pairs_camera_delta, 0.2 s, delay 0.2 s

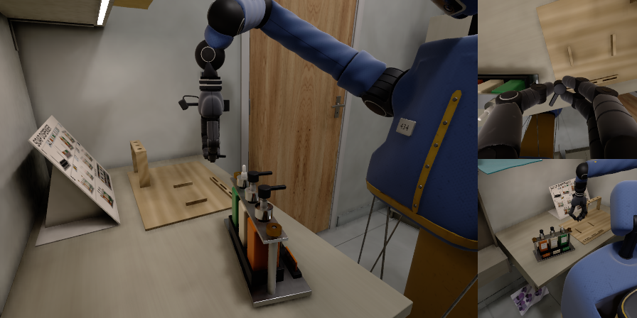R -77 -15 736, -1 95 30, -18 -30 94, 11, tips 0 -16 174, 15 18 177, -15 17 176. Base. Camera 401, 0 -95 -31

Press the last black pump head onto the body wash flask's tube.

position x=+60 y=-11 z=-94 rotation rx=+0.2 ry=-15.9 rz=-5.6 grip=-11 thumb thumb_x=+0 thumb_y=+21 thumb_z=-10 index index_x=+0 index_y=-18 index_z=-7 middle middle_x=+0 middle_y=-17 middle_z=-7 | base forward=+0 left=+0 turn_left=+0.0
